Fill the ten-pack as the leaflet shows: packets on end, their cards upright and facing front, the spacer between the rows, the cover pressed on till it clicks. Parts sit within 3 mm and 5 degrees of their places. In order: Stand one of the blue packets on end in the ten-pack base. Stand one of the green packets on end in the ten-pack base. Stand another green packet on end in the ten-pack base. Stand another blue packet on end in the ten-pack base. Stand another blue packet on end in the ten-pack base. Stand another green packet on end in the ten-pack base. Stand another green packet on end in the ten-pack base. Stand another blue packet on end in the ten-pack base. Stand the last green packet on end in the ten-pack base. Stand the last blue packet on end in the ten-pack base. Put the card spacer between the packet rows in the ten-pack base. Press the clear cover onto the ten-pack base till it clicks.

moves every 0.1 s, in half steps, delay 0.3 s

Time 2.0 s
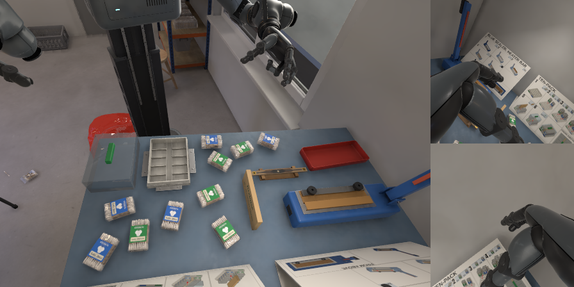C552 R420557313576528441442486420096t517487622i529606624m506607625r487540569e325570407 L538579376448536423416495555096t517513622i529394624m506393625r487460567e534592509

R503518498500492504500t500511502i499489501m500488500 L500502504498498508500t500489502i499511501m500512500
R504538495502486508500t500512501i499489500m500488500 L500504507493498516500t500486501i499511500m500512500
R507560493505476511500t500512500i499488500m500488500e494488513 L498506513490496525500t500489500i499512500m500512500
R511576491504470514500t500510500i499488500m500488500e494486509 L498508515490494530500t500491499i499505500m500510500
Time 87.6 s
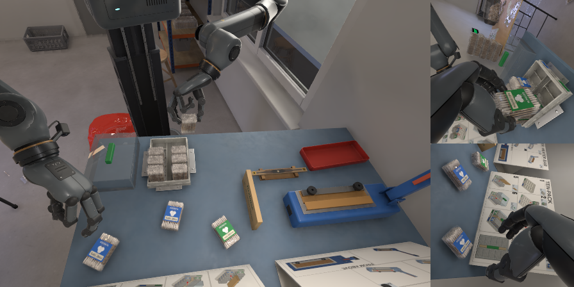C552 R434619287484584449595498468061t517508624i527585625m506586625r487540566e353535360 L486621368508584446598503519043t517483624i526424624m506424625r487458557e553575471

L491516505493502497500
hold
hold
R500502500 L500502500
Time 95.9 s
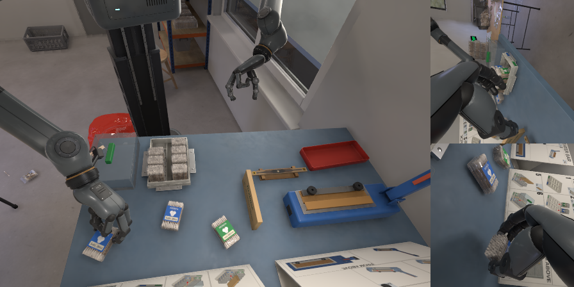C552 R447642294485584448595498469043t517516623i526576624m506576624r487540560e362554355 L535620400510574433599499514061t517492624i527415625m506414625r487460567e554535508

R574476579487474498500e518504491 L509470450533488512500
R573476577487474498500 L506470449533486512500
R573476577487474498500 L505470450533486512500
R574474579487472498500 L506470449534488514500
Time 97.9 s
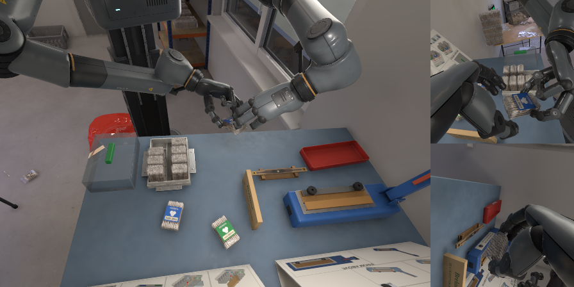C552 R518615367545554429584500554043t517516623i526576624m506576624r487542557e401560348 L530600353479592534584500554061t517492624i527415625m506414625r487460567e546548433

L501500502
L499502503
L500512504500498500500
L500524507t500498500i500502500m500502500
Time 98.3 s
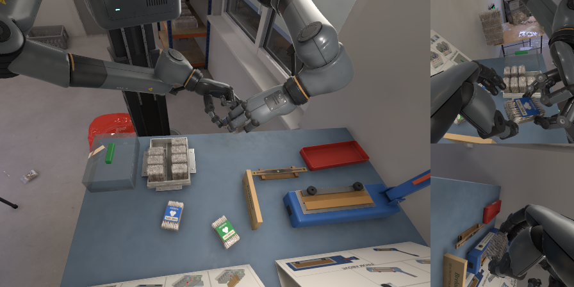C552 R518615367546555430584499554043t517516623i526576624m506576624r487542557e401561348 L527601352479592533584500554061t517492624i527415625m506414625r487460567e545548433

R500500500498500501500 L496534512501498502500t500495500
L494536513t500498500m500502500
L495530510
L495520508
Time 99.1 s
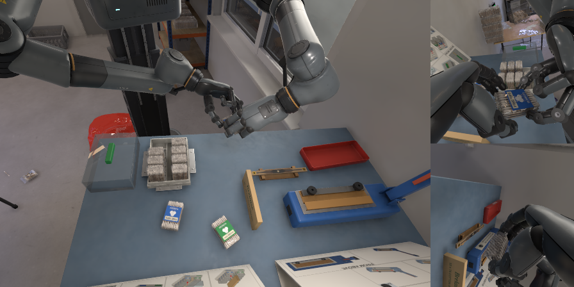C552 R518615367545554429584500554043t517516623i526576624m506576624r487542557e401560348 L526611356478592533584500555057t517490624i527416625m506416625r487460567e547553436

Lt500495500i499505500m500505500
Li500505500m500505500
Lt500496500i500505500m500505500
Lt500496500i500501500m500505500
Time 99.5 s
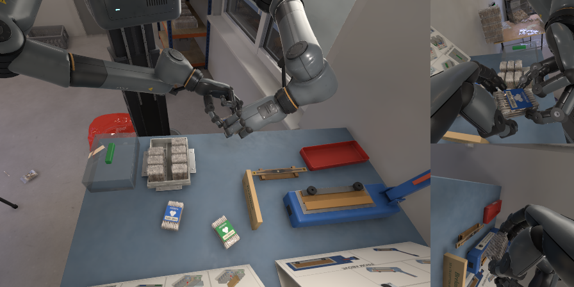C552 R518615367545554429584500554043t517516623i526576624m506576624r487542557e401560348 L526611356478592533583500555054t517489624i527418625m506418625r487460567e547553436

Lt500496500i500499500m500500499
Lt500499500i500501500m500502499
Lt501493499i500505500m500505499r500500498
Lt501488498i499508499m500509498r500500497
Lt501485498i499508499m500509498r500500497
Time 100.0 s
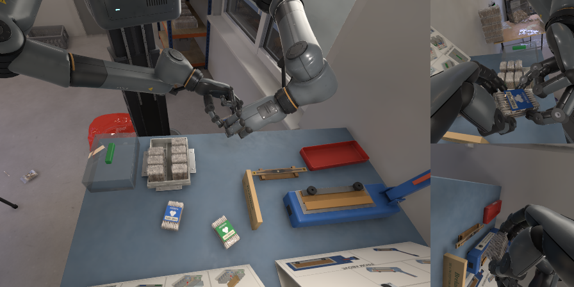C552 R518615367545554429584500554043t517516623i526576624m506576625r487542557e401560348 L526611356478592533584500555046t517484624i526421625m506422625r487460567e547553436

Rt502512499i500494500m500493499r500501500 Lt501485498i499509499m500510498r500500497
Rt501504500i500498500m500498500r500501500 Lr500500497
Rt500499500i500501500m500501500r500499500 Lr500500497
Rt500499500r500499500 Lr500500497
Rt500498500i500502500m500501500
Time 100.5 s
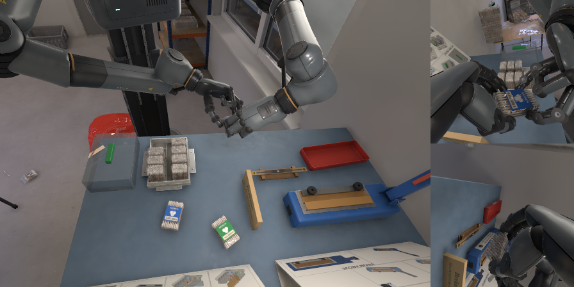C552 R518615367545554429584500554044t516516623i526576625m506576625r487542557e401560348 L526611356478592533584500555043t517483624i526423625m506423624r487460563e547553436

Rt500498500i500502500m500502500 Lr500499497
Rt500495500i501506500m500506500r500500502
Rt500493500i501507500m500509499r500499505
Rt500495500m500506500r500498506 Lt501484497m500508498r500499499
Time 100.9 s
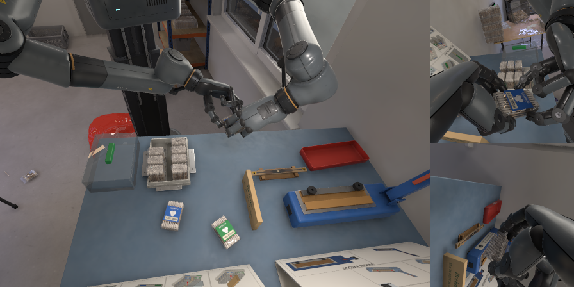C552 R518615367545554429584500554048t516514624i526579625m506579625r487542557e401560348 L526611356478592533583500555043t517483624i526423625m506423625r487460559e547553436

Rm500502500r500499506
R499498503r500500505
R495496510
R489492516
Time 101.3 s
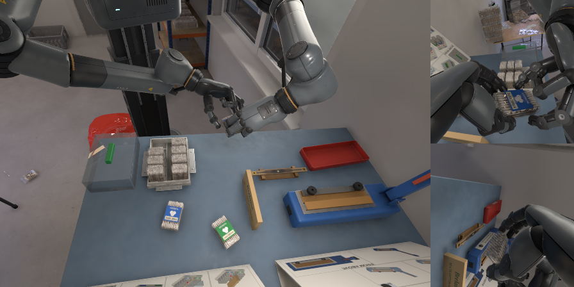C552 R518615367545554429584500554062t516508624i527585625m506587625r487540562e401560348 L526611356478592533583500555043t516483624i526423625m506424624r487458557e547553436

R479486523e491490496
R467480523503502501500e484478493
R459474502506502501500e464470491
R451470474508502505500e444460492
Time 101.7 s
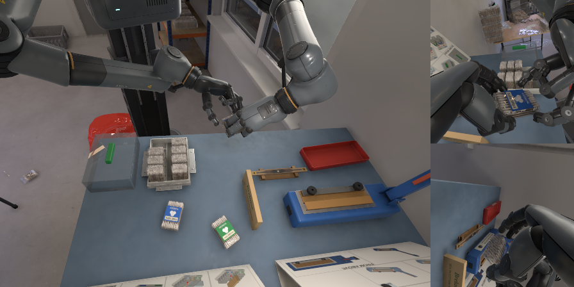C552 R516614369545554429584500554062t516508624i527586625m506586625r487540566e401560348 L526611356478592533584500555043t516483624i526423625m506423624r487458557e547553436

R444470443509502506500
R440474422509502506500
R438482414509500504500 L502498496
R436488410508498502500 L505496492
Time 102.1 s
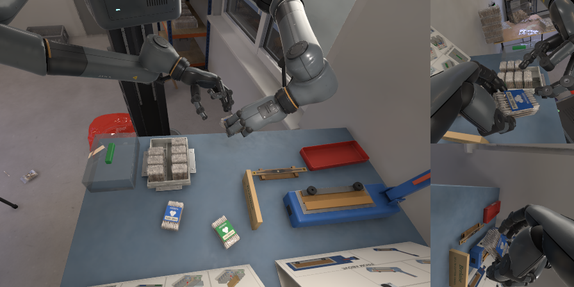C552 R505607365543559432585500553062t516508624i527586625m506586625r487540566e388551347 L526611356478592533583500555043t516483624i526423625m506423624r487458557e547553436

R436498410 L503492489497500499500
R436504408499500498500 L497490488493502497500
R437510412497498495500 L480494494487506494500
R438516414494498494500 L463498504479508492500e524490532
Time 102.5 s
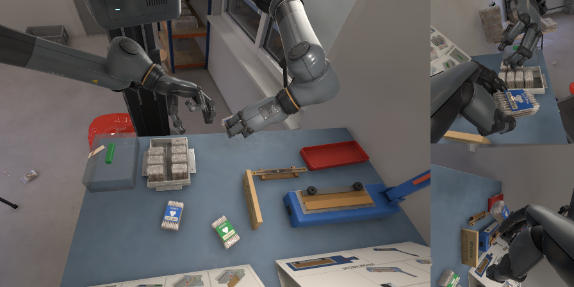C552 R493605348542564435584499553062t516508624i527586625m506586625r487540566e373544349 L527611355478592533583500555043t516483624i526423625m506423624r487458557e546553435

R440522422491500496500 L444502516473510491500
R449524433488502496500 L432504523469510488500
R462520450489502497500 L427506526467510488500
R476516468492502498500 L425508527467512488500
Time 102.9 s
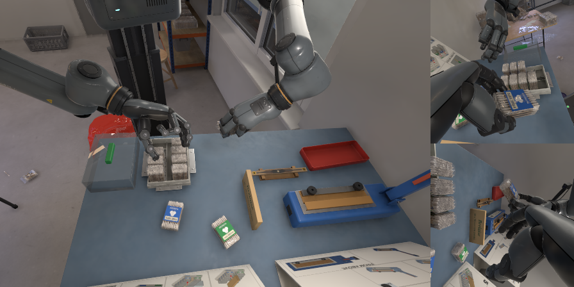C552 R479608329545560434584498554062t516508624i527586625m506586625r487540566e358546356 L521610353484596522586502551043t516483624i526423625m506423624r487458557e548551438

R491506485 L427508526468514489500
L427510526468512489500
R500500500 L429508525468512489500e509492523
L427510526467512488500e506498517
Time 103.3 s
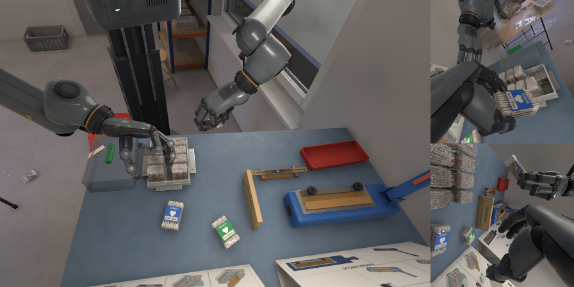C552 R472611319545555429584500554062t516508624i527586625m506586625r487540566e351555362 L505612358495600499591505542043t516483624i526423625m506423624r487458557e554551449

L426510524467512488500
L427510526468512489500
L427508526467512488500
L428510523467512488500
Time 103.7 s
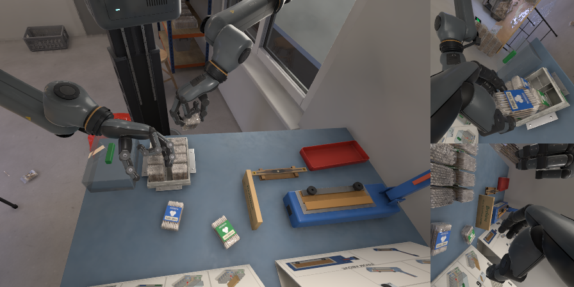C552 R472611319545554429584500554062t516508624i527586625m506586625r487540566e351556363 L489614363503597474595505532043t516483624i526423625m506423624r487458557e557550454

L428510523467514488500
L434514522468512489500
L447524514471510492500
L461536505479508492500
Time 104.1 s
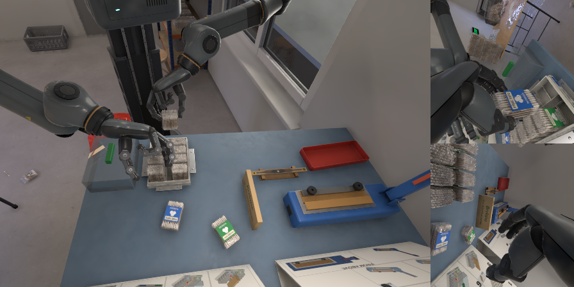C552 R472611319545554429584500554062t516508624i527586625m506586625r487540566e351556363 L471616368508585448598502520043t516483624i526423625m506423624r487458557e554563456

L480548498487504494500
L496554493492502498500
L502546492
L504532495
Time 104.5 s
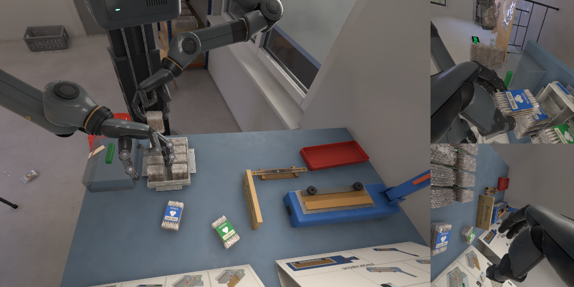C552 R471611319545554429584500554062t516508624i527586625m506586625r487540566e351556363 L462622369509576436599500514043t516483624i526423625m506423624r487458557e550575458

L501516497t502484498r500499500
hold
hold
hold
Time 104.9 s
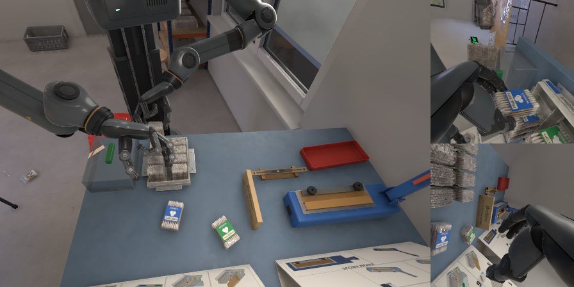C552 R472611319545554429584500554062t516508624i527586625m506586625r487540566e351556363 L463631368509574434599500514043t516483624i526423625m506423624r487458557e547581460

L504506483502498499500
L504512469503498498500
L503512467503500498500
L503512475
L502516487
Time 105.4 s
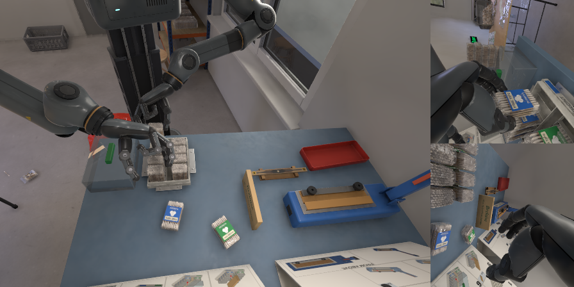C552 R472611319545554429584500554062t516508624i527586625m506586625r487540566e351556363 L463632366510575435599499515043t517483624i526423625m506424624r486457557e546581457

L499522498
L498524501
L497520499
L497518499
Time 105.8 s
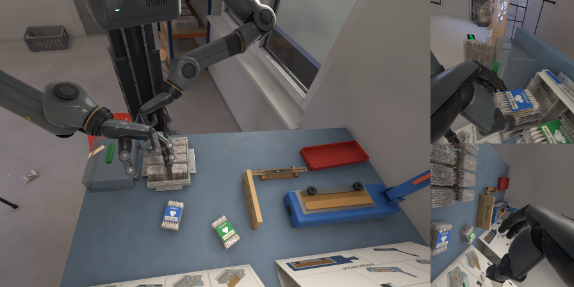C552 R471611319545554429584500554062t516508624i527586625m506586625r487540566e351556363 L463635361511576435599498514043t517483624i526423625m506424624r486457557e544582454

L499518498
L500516500
L501512502
L501506502
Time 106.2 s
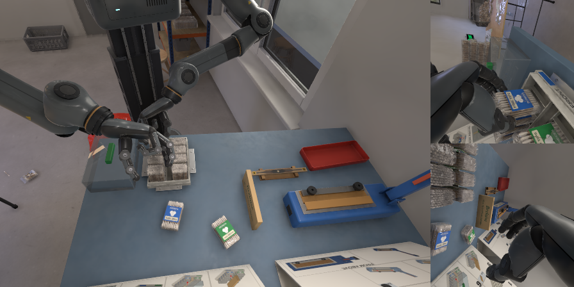C552 R472611319545554429584500554062t516508624i527586625m506586625r487540566e351556363 L463639361511576435599498514043t517483624i526423625m506424624r486457557e543584455

hold
hold
Lt501488498i500506499m500506499
Lt500496500i500502500m500502500
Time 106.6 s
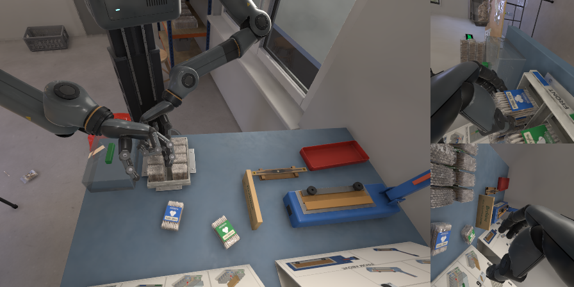C552 R472611319545554429584500554062t516508624i527586625m506586625r487540566e351556363 L463642361511576435599498514043t517483624i526423625m506424624r486457557e542585455

Lt500501500i500499500m500499500
Lt500501500i500499500m500499500
Lt500501500i500498500m500498500
Lt500502500i500498500m500498500
Lt500503500i500497500m500497500
Li500498500
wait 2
R503500501t500501500
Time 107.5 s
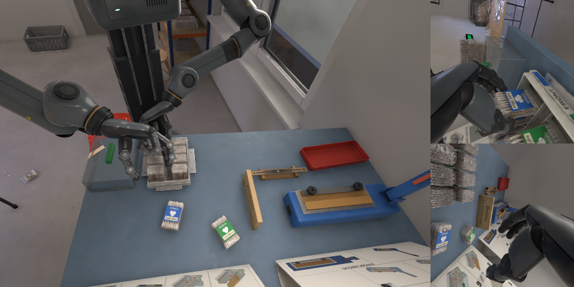C552 R472611319545554429584500554062t516508624i527586625m506586625r487540566e351556363 L463642361511576435599498514051t516487624i527420625m506420625r486457557e542585455

R517502497500504500500i500499500m500499500 L500494500
R534506491499510498500 L499488503
R558514483500516500500 L500478507r500501502
R578524478505520504500 L504468510502498499500r500501505
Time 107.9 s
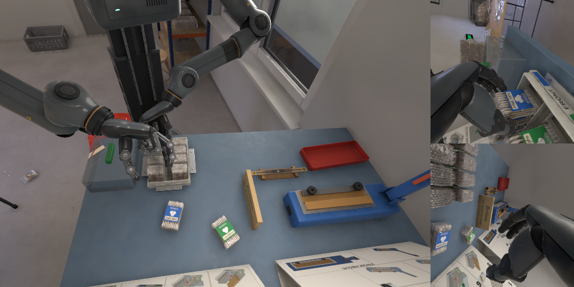C552 R472611319545554429585500553062t516508624i527586625m506586625r487540566e351556363 L463642361511576435599498514052t516488624i527419625m506419625r486457557e542585455

R591536472508516509500 L507458507503498501500r500501505
R593548471511508514500 L515452505505496504500t500502500i500497500m500497500r500501505
R587556473516496514500 L531454497511490507500t500504500i500495500m500495500r500501505
R582562473519488512500 L545458489516486511500r500501504
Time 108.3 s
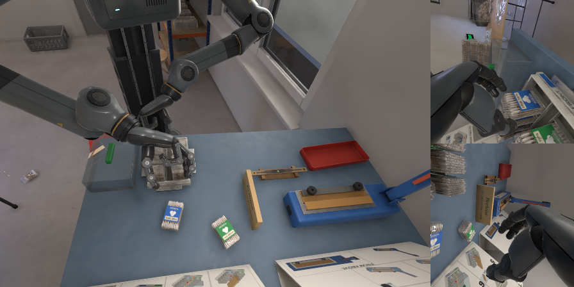C552 R486616314535557425591500542061t516508624i527585625m506585625r487540566e363557355 L463636362511576436599498515052t516488624i527419625m506419625r487458560e544583455

R571566475519482507500 L557466482521482515500
R561562477515478502500 L565472479523480519500
R544548484512482500500 L568474477525478518500
R528530492507488500500 L568472477525478518500
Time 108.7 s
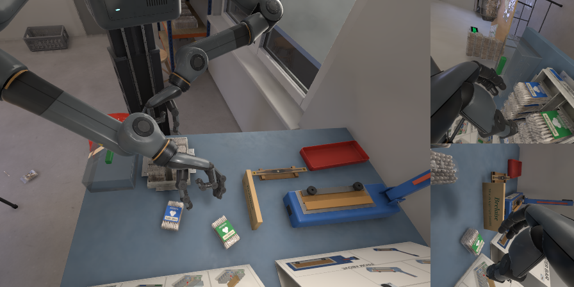C552 R506632308533569436587503548061t516508624i527585625m506585625r487540566e394558347 L473626361511584446597504525060t516492624i527415625m506414625r487460566e551571455

R511514498 L569472479524478516500
R502504499502498499500 L569472479524478516500
L569474479525478518500
L568474477525478518500
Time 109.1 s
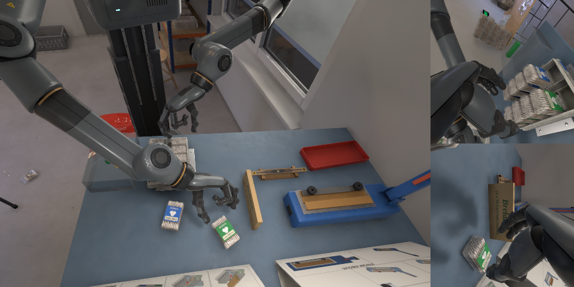C552 R513639306539573444582501557061t516508624i527585625m506585625r487540566e404562349 L486621357507592462591510541061t516492624i527414625m506414625r487460566e555561455

L570474476525478518500
L571474478525478518500
L569474479525478518500
L569474479525478518500
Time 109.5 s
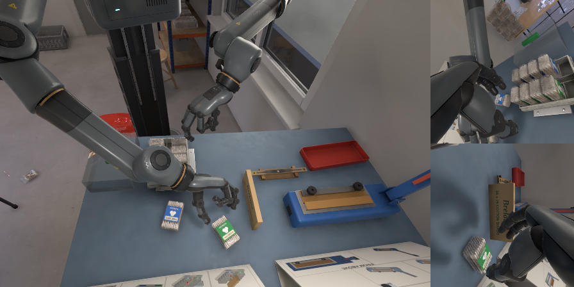C552 R513640306539573444582500557061t516508624i527585625m506585625r487540566e405563349 L502615352499598480581513558061t516492624i527414625m506414625r487460566e556552454

L571474478525478518500
L571476478522478517500
L570476476522478517500
L571476478524478516500
